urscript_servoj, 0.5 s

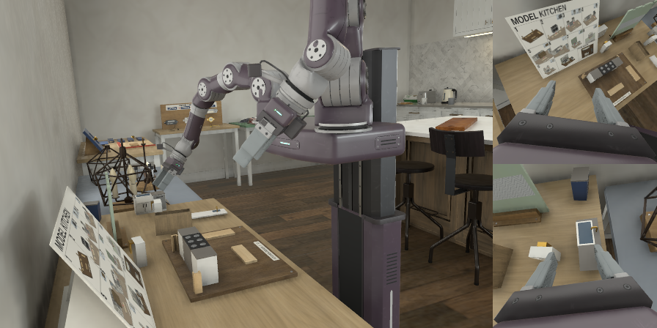R joints 70 74 17 55 66 45 50, 373 -636 914, 66 7 -75, 10 -99 0, 71. L joints 48 -1 29 131 70 45 30, 329 266 1156, 51 -42 -75, -64 -77 0, 71. Torso joints 859. Base. Camera 601 945 1276, -36 -92 -19, -93 37 -5
servoj([1.2252, 1.2935, 0.2931, 0.9650, 1.1489, 0.7807, 0.8792]) # right
rq_move(62) # right
servoj([0.8422, -0.0126, 0.5129, 2.2805, 1.2159, 0.7845, 0.5213]) # left
rq_move(62) # left
set_torso([0.859])
set_base([0.000, 0.000, 0.0000])

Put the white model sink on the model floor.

servoj([1.2380, 1.3881, 0.2128, 0.8644, 1.1040, 0.7753, 1.0098]) # right
set_base([0.000, 0.000, -0.0001])
